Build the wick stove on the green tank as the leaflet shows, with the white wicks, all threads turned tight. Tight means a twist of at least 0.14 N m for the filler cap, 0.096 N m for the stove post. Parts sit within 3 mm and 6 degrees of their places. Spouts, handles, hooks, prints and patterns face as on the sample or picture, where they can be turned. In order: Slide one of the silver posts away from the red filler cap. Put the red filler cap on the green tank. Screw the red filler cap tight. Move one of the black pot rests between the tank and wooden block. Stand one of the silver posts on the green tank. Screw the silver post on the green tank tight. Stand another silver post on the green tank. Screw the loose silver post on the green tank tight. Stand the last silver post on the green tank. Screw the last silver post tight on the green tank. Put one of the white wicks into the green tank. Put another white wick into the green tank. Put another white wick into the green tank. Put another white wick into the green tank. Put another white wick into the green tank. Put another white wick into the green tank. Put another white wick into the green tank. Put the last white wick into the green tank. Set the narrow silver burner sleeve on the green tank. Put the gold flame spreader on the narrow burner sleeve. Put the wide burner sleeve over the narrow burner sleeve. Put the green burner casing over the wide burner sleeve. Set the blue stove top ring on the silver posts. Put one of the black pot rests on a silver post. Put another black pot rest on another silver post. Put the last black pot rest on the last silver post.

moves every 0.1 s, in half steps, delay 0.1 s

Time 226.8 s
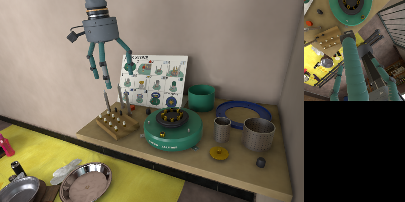C529 R459559393500600499589500455128e419469353

hold
R500504500
R500516500e500516500
R500532500e500534500
R500546500e500544500
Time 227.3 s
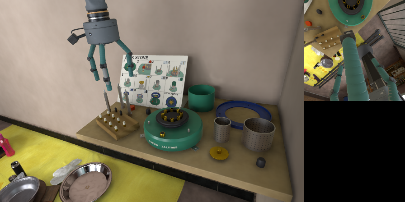C529 R459563393500600499589500455128e419472354

R500554500e502544502
R500548500e502542502
R500540500e500540500
R500540500e500540500
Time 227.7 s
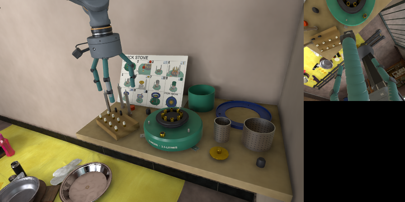C529 R459573393500600499589500455128e419481354

R500538500e500540500
R500538500e500540500
R500540500e500540500
R500536500e498540498
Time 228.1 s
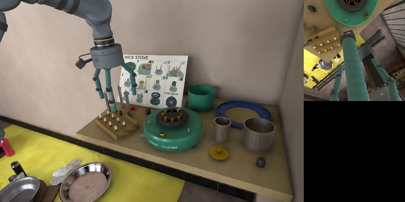C529 R459580393500600499589500455128e419488354

R500522500e499534496
Re498516498
hold
hold
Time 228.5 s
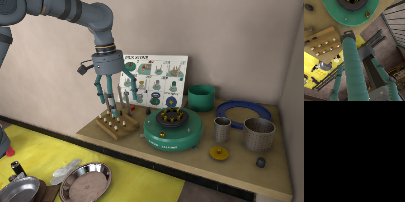C529 R459584393500600499589500454128e419494353

hold
hold
R503500519502496500460
R504498541506490499460
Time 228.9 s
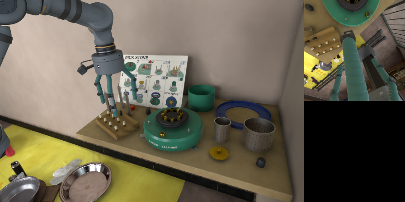C529 R459584393500600500589500455128e419494353

R503498569513484496460
R500494591517478492460
R494492602520476489460
R488490605522476487460
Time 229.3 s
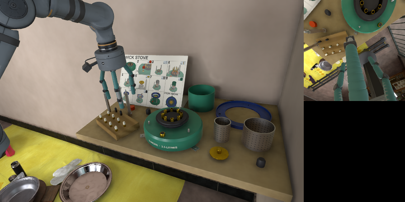C529 R460583409503600509594500467099e420497358

R484492605522476487460
R484494605520476487467
R486500605518476488500
R490506606517476490500
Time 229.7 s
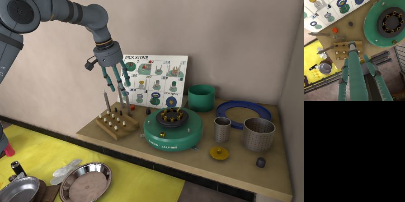C529 R457582431509597524599495484062e417500365

R494514606517474490500
R498522605516474490500
R500532601515474492500
R503542595515474494500
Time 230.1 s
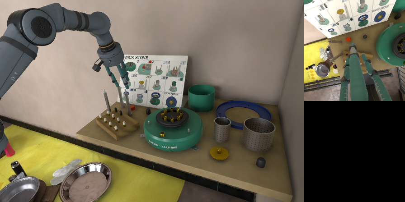C529 R455587456509593536599488504052e419513378

R508556588515472494500
R508568576515472492500
R506582559515474492500
R504590543516474490500
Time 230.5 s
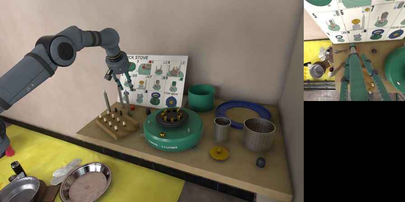C529 R456599471506589545596484521052e423528385

R501594520516478490500
R497590504513482492500
R499568492509488493500
R500546488507492495500
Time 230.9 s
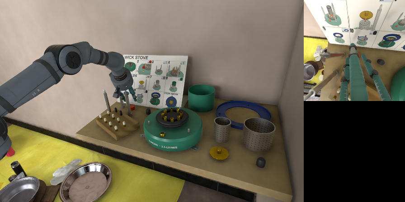C529 R456618474503585553591475533052e426535386

R501524490
hold
hold
hold
R500500500
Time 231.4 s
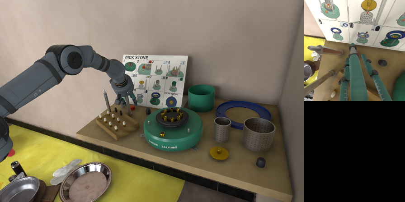C529 R456622473503583555590473535052e428535385

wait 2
R499514506500500498500
R499528510498498498500
R500534512
R501534508500500500478
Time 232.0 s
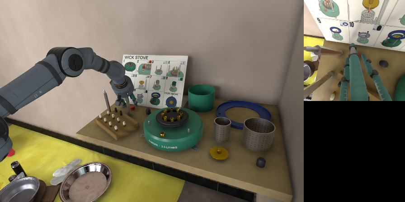C529 R456624474504583555589472535052e427538386

R499536506
hold
hold
hold
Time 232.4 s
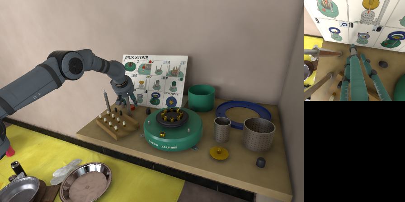C529 R456624474505584554589472535041e427540387

hold
R497530510
R497514510
R499488510
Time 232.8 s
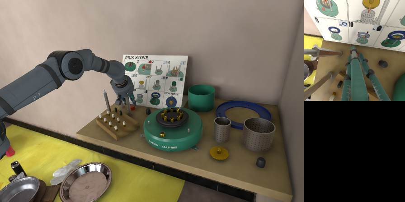C529 R456625474505585553589472536030e426540388

R509450509
R520410501
R532398486502498502500
R543406478
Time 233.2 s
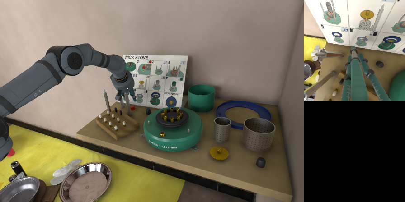C529 R458615475504584555589472536030e427534385

R558424462499500504500
R564438446
R564452428500500502500
R558466417
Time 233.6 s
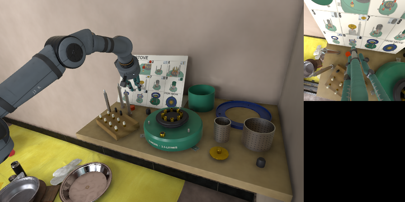C529 R470596465502584555590474536030e436524375

R551480408
R544490403
R538498398
R534502398
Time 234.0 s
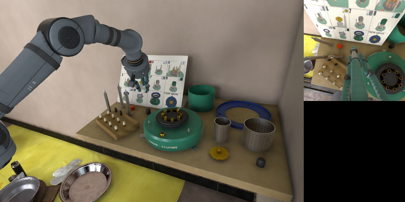C529 R480592447502584555590474536030e440515365

R528508397e512460441
R524512396498500500500
R522518398498500498500
R524524396
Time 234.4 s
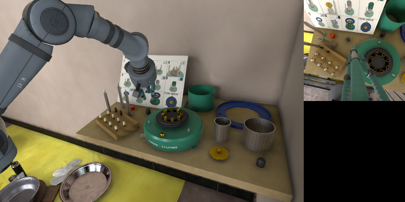C529 R486594423503583555590474536030e444504348

R526530397
R528534401500500500500
R531542409
R533546422498500498500
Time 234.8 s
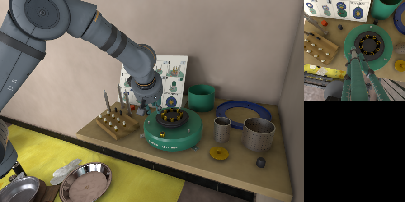C529 R491599403504583555590473535030e448502338

R530542444
R521530467
R510516485
R505506495500500500500
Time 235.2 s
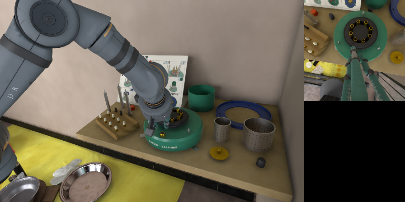C529 R497608391504583555589472536030e455505332

hold
hold
hold
hold
hold
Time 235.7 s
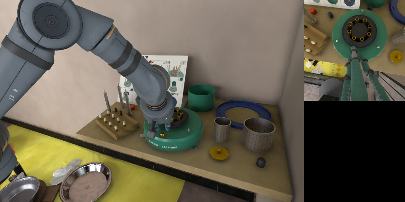C529 R498608390504583555589472536030e456506332

R490494511497506504505
R483490522497514508500
R471484534494522511500
R464482543492528515500
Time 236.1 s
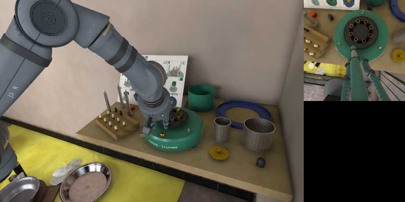C529 R495607393505584553592476530035e454505334

R457482549492532517500
R457482549492534515500
R457484549492534515500
R455486550494536515500
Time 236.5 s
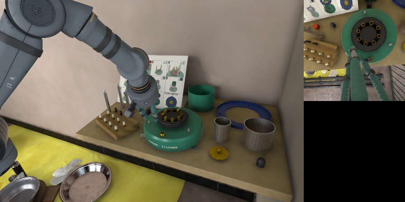C529 R485602404507589546599490505035e442501344

R456490553494536515500
R454492554494536515500
R454496552492536513500
R452496552492536513500
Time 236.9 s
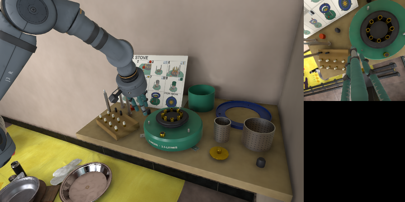C529 R476601416509591539598500479035e433500354

R452498552494536513500
R452502554494536513500
R450506554494536513500
R448506553494536513500
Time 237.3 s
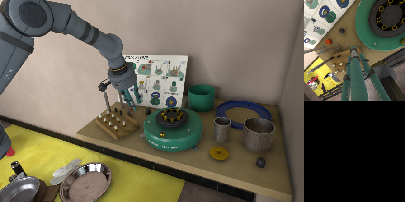C529 R465601427509594533588507454035e425503364

R451506552492536511500
R451506552493536509500
R451506552495536509500
R453506548495534509500
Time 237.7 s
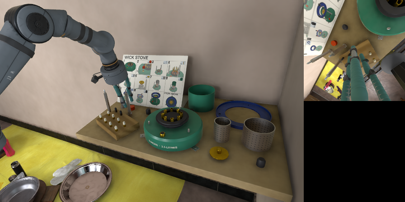C529 R456602437509596526575510434035e419507372

R465504536495526505500
R477502523497518504500
R488500511500510502500
hold
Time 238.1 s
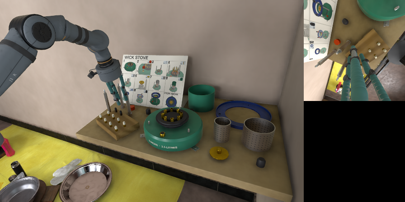C529 R449603444510597521561511422035e414513380

hold
hold
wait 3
R506504513502500500500
R511506526
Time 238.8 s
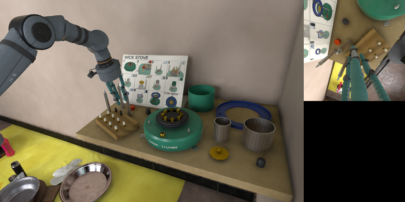C529 R449603444510597521561511421035e414513380

R512508528
R513506526
R511506524
R509506521
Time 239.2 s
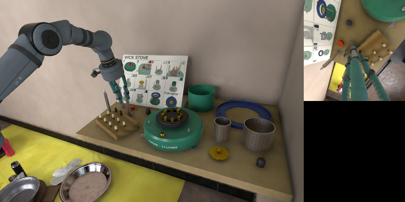C529 R452604449509597522561512421035e417519383

R505504519
R506502515502500500500
R503502508
R501502504
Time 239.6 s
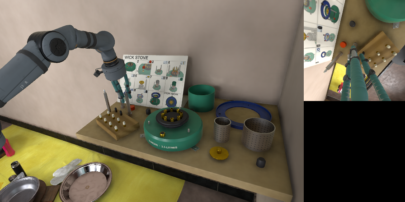C529 R453605453509597522561512422035e418525386

hold
R500500500500500500476
hold
hold
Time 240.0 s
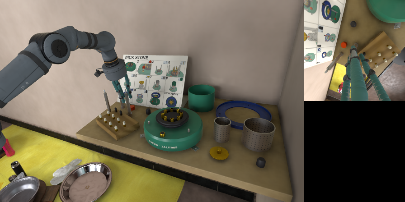C529 R454605454509597522561512422034e419525386

hold
hold
hold
hold
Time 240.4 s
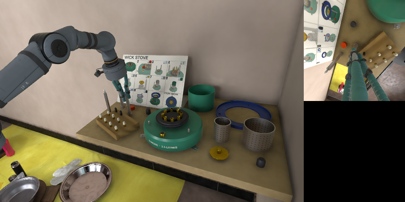C529 R454605454509597522561512422019e419525386

hold
R500498500
R502486498
R509476495
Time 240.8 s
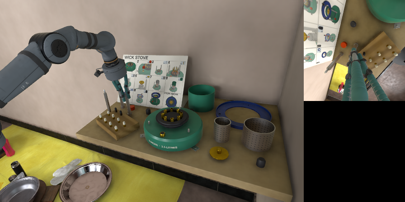C529 R454604454509597522561512422019e419525386

R525482481500504500500
R539496467500508500500
R545504464500510500500
R538506471500508500500
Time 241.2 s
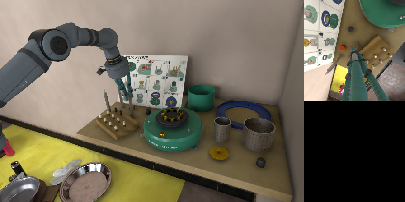C529 R461603448510597522557512419019e422522383

R523504483
hold
hold
hold
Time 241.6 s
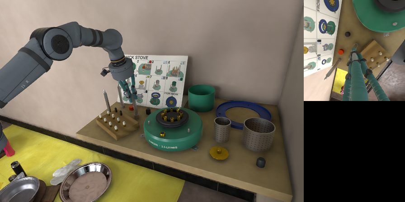C529 R464603446511597521556512418019e424522381

hold
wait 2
R500508500
R500514500
R500512500
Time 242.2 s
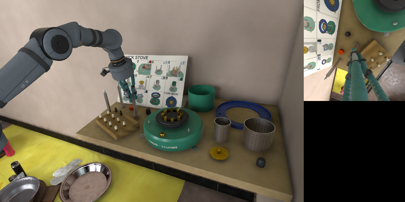C529 R463604446511597521556512418019e423522382

hold
hold
R500500500500500502514
hold
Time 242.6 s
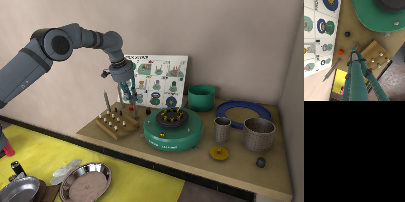C529 R463605446511597522556512418019e424522382

R500500500500500500500
hold
R498500498
R496498487
